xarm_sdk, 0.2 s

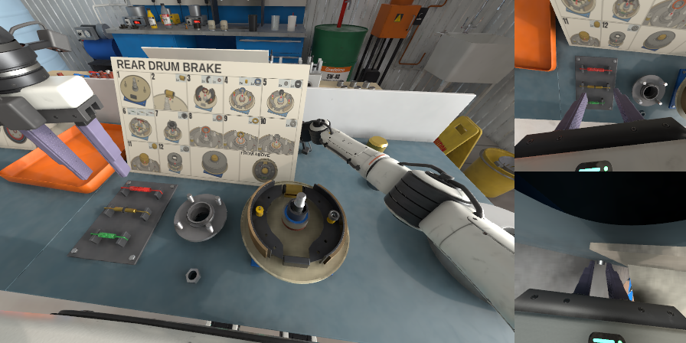R 720 83 18, 41 84 -34, -90 44 -1, 28. L 350 340 158, 0 0 -100, 20 -98 0, 64. Base. Head 6 47. Camera 149 9 407, 68 7 -73, 11 -99 0
right.set_servo_cartesian([720.3, 82.7, 17.9, -178.7, 70.0, -114.6])
right.set_gripper_position(184)
left.set_servo_cartesian([349.8, 340.1, 158.2, 179.9, 0.0, 11.8])
left.set_gripper_position(427)
base.move(0.0, 0.0, 0.0)
head.move(6.2, 47.0)

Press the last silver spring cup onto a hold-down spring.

right.set_servo_cartesian([719.9, 86.7, 16.9, -178.7, 70.0, -114.6])
base.move(-0.2, 0.0, 0.0)
